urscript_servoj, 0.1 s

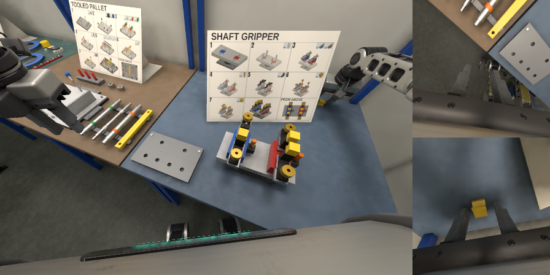R joints 77 54 -89 39 88 -64 14, 554 -565 19, 23 -12 -97, 46 89 0, 46. L joints 100 72 -86 124 -79 100 -126, 345 284 186, 0 0 -100, 2 -100 0, 36. Torso joints 387. Base. Head -6 54. Camera 112 -7 430, 58 -6 -81, -10 -100 0
servoj([1.3459, 0.9357, -1.5478, 0.6894, 1.5398, -1.1112, 0.2445]) # right
rq_move(149) # right
servoj([1.7509, 1.2570, -1.4957, 2.1666, -1.3847, 1.7407, -2.1961]) # left
rq_move(172) # left
set_torso([0.387])
set_base([0.000, 0.000, 0.0000])
set_head([-0.0998, 0.9490])

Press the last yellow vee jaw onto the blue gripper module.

servoj([1.3436, 0.9334, -1.5468, 0.6865, 1.5399, -1.1085, 0.2442]) # right
set_head([-0.1002, 0.9462])
